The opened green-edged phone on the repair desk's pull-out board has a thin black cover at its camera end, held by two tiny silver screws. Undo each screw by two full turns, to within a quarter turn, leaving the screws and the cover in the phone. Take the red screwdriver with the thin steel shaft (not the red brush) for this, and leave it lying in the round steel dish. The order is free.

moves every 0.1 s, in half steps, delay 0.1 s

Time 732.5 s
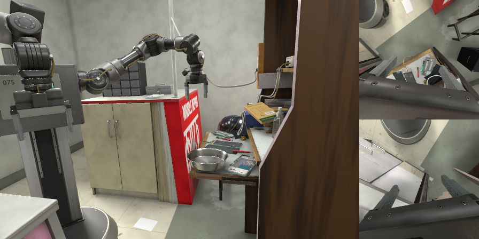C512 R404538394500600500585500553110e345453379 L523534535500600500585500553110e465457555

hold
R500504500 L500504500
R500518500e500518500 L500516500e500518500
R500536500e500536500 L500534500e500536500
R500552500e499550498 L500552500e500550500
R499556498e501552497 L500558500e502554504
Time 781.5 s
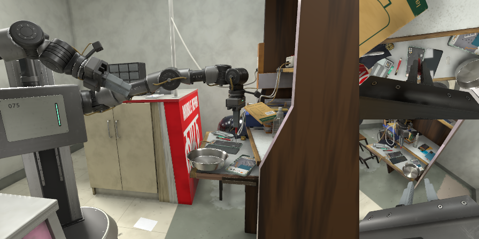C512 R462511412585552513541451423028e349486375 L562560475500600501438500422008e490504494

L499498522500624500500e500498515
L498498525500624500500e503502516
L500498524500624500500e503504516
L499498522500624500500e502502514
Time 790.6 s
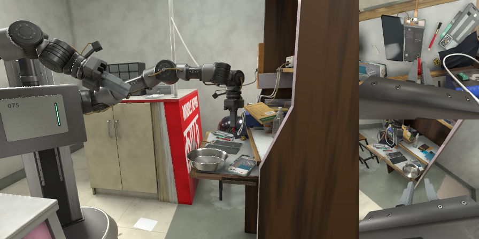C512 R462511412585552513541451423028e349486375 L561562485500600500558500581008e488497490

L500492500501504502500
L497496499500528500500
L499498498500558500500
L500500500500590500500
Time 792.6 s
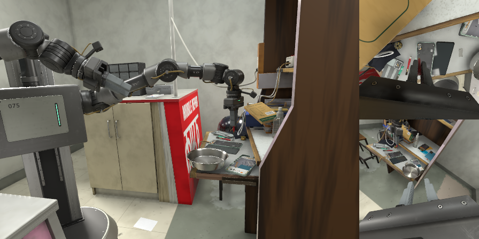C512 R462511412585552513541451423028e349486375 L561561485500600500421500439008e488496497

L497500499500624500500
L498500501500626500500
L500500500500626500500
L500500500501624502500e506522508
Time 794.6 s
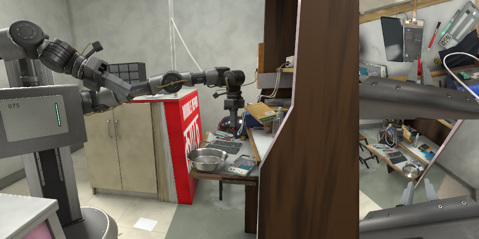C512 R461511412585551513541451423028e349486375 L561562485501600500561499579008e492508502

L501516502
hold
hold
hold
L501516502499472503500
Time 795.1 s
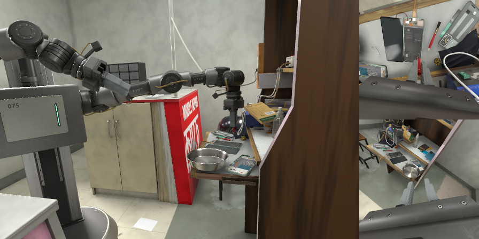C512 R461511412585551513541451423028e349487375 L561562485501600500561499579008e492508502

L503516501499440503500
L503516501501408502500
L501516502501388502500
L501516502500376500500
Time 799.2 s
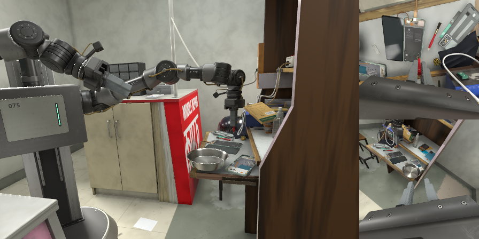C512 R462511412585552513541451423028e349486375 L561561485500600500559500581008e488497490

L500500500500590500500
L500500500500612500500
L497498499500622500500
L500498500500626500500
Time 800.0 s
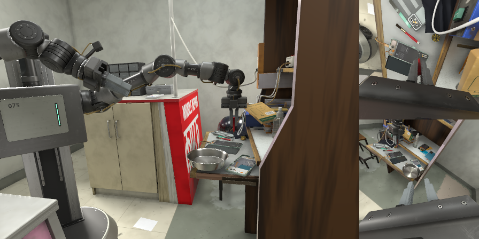C512 R462511412585552513541451423028e349486375 L561561485499600500587501451008e486490494

L500498500499624498500
L500498500499626498500
L498500501500624500500
L498500501500626500500
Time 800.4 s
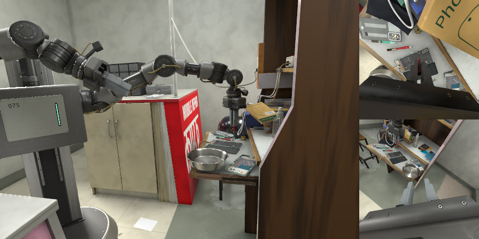C512 R462511412585551513541451423028e349486375 L561561485500600500533500406008e486489494

L500500500500626500500
L500500500500626500500
L500500500501626502500e515538515
L498500501501626502500
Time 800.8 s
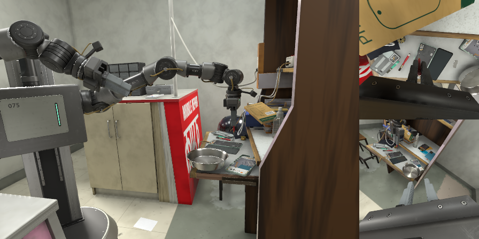C512 R462511412585551513541451423028e349486375 L561561485501600500452501412008e487492496

L498500501498624501500
L498500501498624501500
L498500501498626501500
L500500500500626500500e511536515
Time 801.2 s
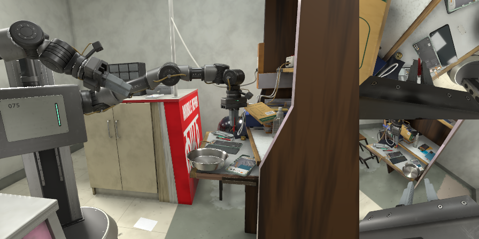C512 R462511412585552513541451423028e349486375 L561561485500600500403500476008e490499499

L500500500500624500500e505518506
L499500498500626500500e501504502
L497498499500626500500e500500500
L499498498500626500500e501500497
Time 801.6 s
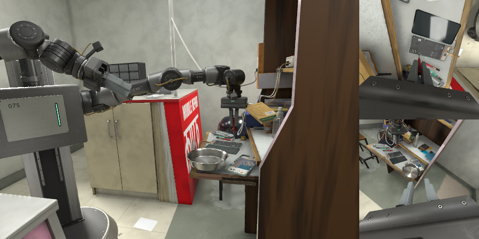C512 R462511412585552513541451423028e349486375 L561561485500600500416500555008e491504501

L500500500500626500500e500500500
L500500500500626500500e500500500
L498498501502626499500e500502500
L498498501502624499500
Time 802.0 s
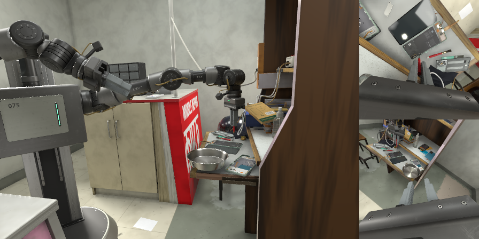C512 R462511412585552513541451423028e349486375 L561561485500600500484500599008e491504501

L500498500500608500500
L500502500500586500500
L500502500500552500500
L498504501
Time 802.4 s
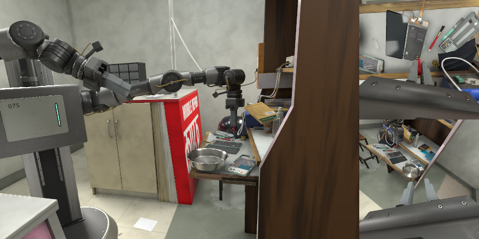C512 R462511412585552513541451423028e349486375 L561561485500600500553500585008e492507502

hold
L500504500
L500510500
L500516500
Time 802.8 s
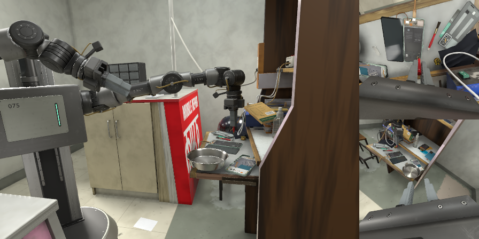C512 R462511412585551513541451423028e349486375 L561562485500600500561500579008e492508502

hold
hold
hold
hold
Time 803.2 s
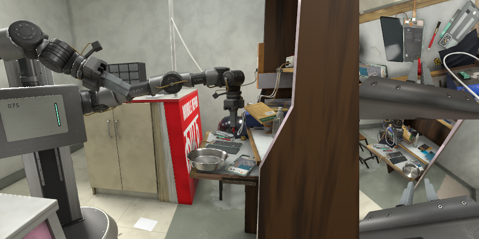C512 R461511412585551513541451423028e349486375 L561562485501600500561499579008e492509502

hold
L501504502
L501494502
L500494500
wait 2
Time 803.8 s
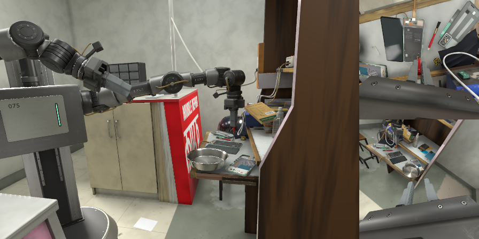C512 R462511412585552513541452423028e349487375 L561562485500600500561500579008e492508502

L499500498
hold
L500506500
L500510500
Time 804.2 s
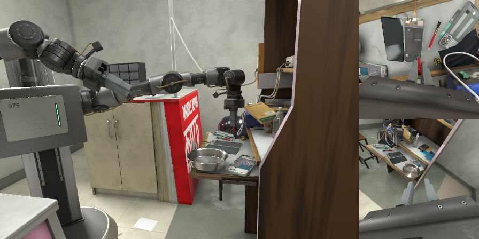C512 R462511412585552513541451423028e349486375 L561562485500600500561500579008e492508502

L498516501
hold
L501516502
hold
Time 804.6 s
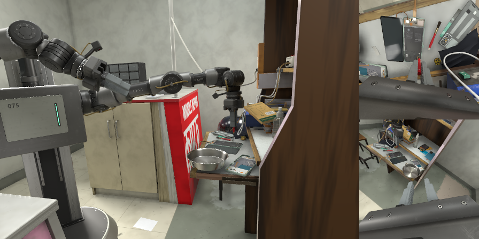C512 R461511412585551513541451423028e349486375 L561562485501600500561499579008e492509502

hold
L501504502
L501494502
hold
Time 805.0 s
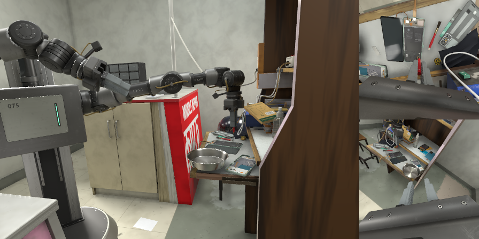C512 R462511412585551513541451423028e349487375 L561562485501600500561500579008e492508502

hold
L497496499
L497500499
hold
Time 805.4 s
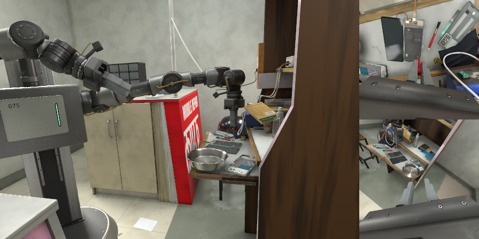C512 R462511412585551513541451423028e349486375 L561561485500600500561500579008e492508502

L500506500
L500510500
L500514500
L501516502
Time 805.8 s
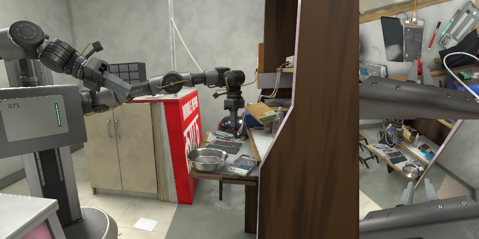C512 R462511412585551513541451423028e349486375 L561562485500600500561500579008e492508502

hold
hold
L501504502
L501494502
L500494500
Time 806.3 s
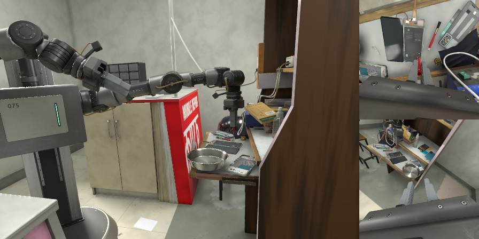C512 R461511412585551513541451423028e349487375 L561562485501600500561499579008e492508502

hold
L499496498
L500500500
L500504500
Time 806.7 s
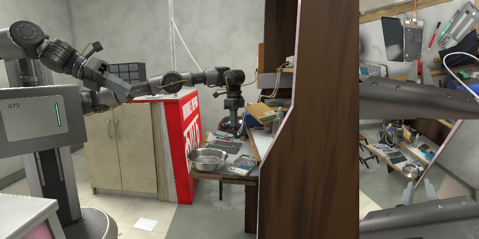C512 R462511412585551513541451423028e349486375 L561561485500600500561500579008e492508502

L500506500
L500510500
L500516500
hold
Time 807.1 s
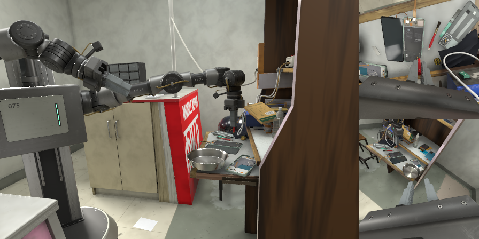C512 R462511412585551513541451423028e349486375 L561562485501600500561499579008e492508502

hold
hold
L501516502
hold
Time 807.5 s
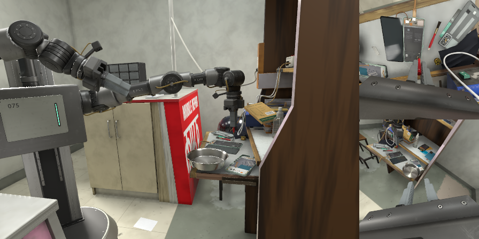C512 R461511412585551513541451423028e349487375 L561562485501600500561499579008e492509502

hold
L503516501499474503500
L503516501499444503500
L502516499499410503500e494472487
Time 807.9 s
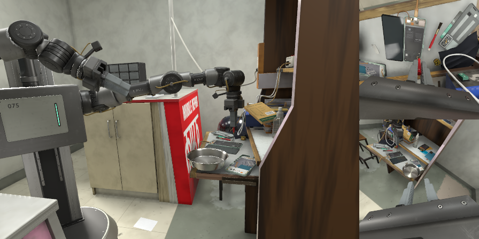C512 R461511412585551513541451423028e349487375 L561562485501600500548500588008e492508502

L500516500499390503500e489454481
L501516502498376501500
L501516502498372501500
L501516502499372503500
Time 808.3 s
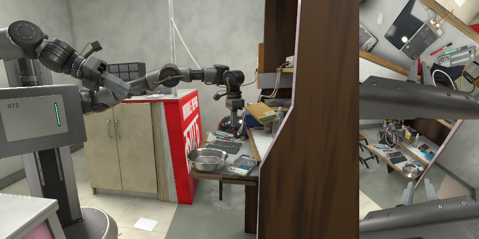C512 R461511412585551513541451423028e349486375 L561562485501600500485500599008e490500499

L501516502499372503500
L501516502499372503500
L501516502498370501500
L501516502498372501500
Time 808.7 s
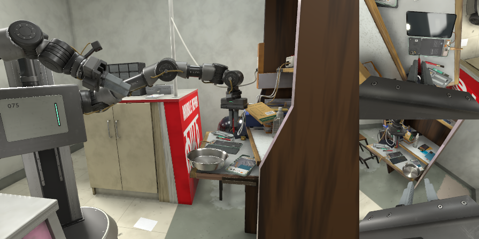C512 R461511412585551513541451423028e349486375 L561562485501600500412501547008e487492495

L501516502498372501500
L501516502499372503500
L501516502499372503500
L501516502501372502500
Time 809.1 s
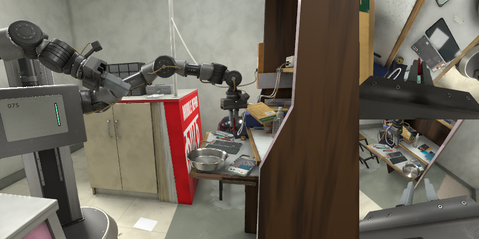C512 R461511412585551513541451423028e349486375 L561562485501600500403501476008e486490495

L498516501501372502500
L498516501501372502500
L499516503498372501500
L499516503498372501500
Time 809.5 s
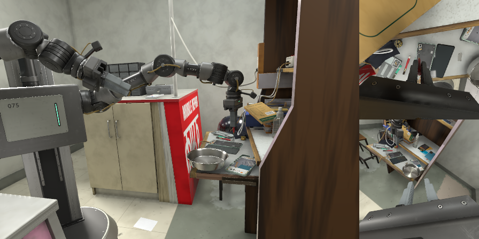C512 R461511412585551513541451423028e349486375 L561562485501600500461501408008e486490494

L501516502499372503500
L500516500499372503500
L500516500499372503500
L500516500501372502500
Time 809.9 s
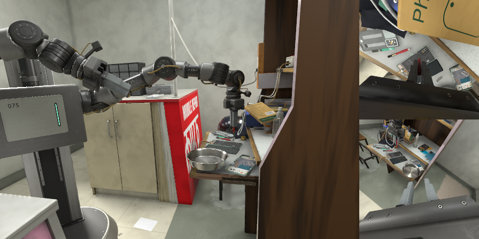C512 R462511412585551513541451423028e349486375 L561562485501600500533500405008e487493492

L501516502499372503500e510536487
L501516502499372503500e506522493
L501516502499372503500e503508501
L501516502499374503500e503506501
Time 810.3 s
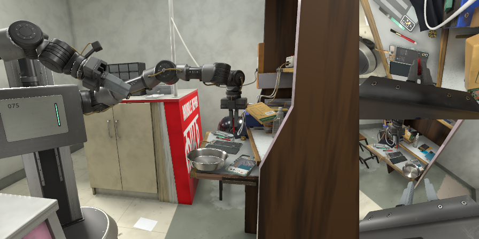C512 R461511412585551513541451423028e349487375 L561562485501600500592499461008e488497490

L501518502499374503500e501504502
L501518502499372503500e503510501
L501516502498372501500e501506502
L501516502499370503500e501504502
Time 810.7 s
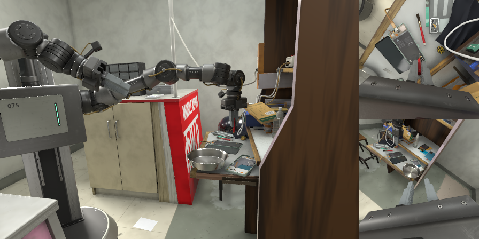C512 R461511412585551513541451423028e349486375 L561562485501600500591499541008e488497490

L501516502499376503500e502504504
L501518502499392503500e501504502
L501518502500416500500
L501518502501450502500
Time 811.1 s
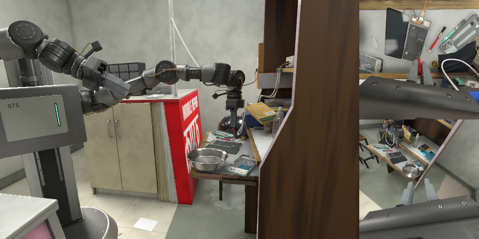C512 R461511412585551513541451423028e349486375 L561562485501600500538500592008e488498490

hold
L501516502499494503500
hold
hold
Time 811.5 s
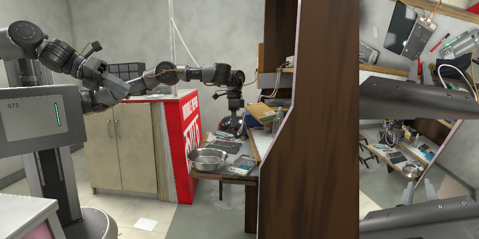C512 R461511412585551513541451423028e349486375 L561562485501600500524500597008e488498489

hold
L499492498
L494468492499504503500
L481448471490522502500
L461438447479542503500
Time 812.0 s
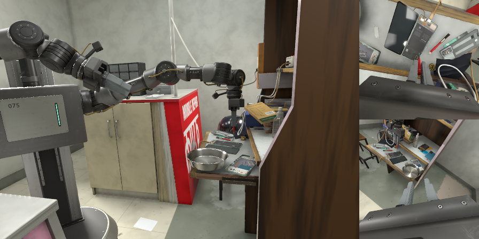C512 R462511412585552513541452423028e349486375 L561560485500600500524500597008e488497489

L443436427470560500500
L437444417464568498500
L432462407460574494500
L429482405458576490500
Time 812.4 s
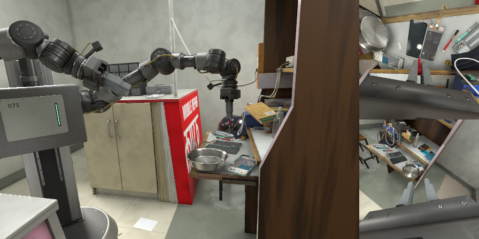C512 R462511412585551513541451423028e349486375 L551548470496598481560518578008e482480499

L427502401456576485500
L428516403454574481500
L428524403454570476500
L432524406456566474500
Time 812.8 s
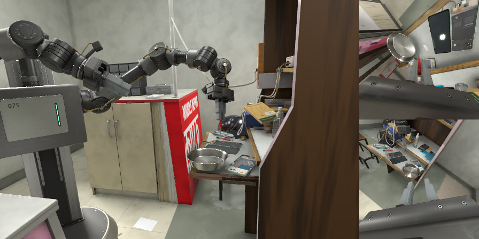C512 R462511412585551513541451423028e349486375 L539548454492591460588525539008e481478511

L438522416457556473500
L446518428463548475500
L456516441468538477500
L465514452474530481500e508522514
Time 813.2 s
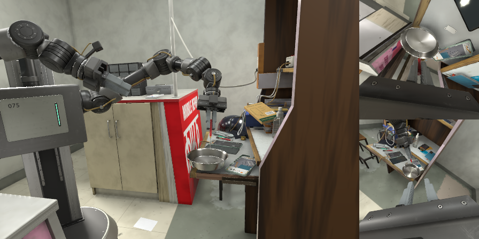C512 R462511412585551513541451423028e349486375 L527552438487580441599513496008e483484521

L474512466480522485500
L482510480489514490500
L491504491493506494500
L498502496497502499500
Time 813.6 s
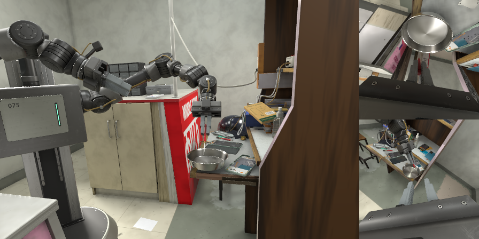C512 R462511412585552513541451423028e349486375 L521554430485572433598500479008e484488523

hold
hold
hold
L502516499500500500509
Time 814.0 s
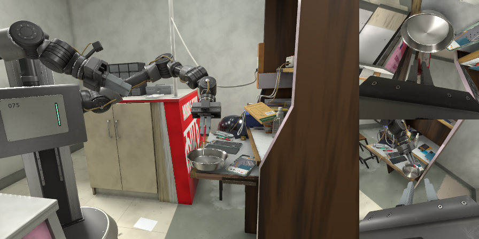C512 R462511412585552513541451423028e349486375 L521554430485572432598500478008e484488523

L504534498
L506548495
L507548497
L506546504
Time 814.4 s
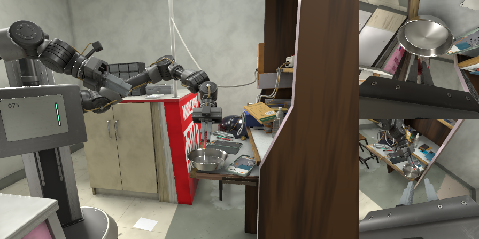C512 R462511412585552513541451423028e349486375 L522561429484572432598500478009e485491522

L505544511500500500509
L504542520
L506540524
L504540524
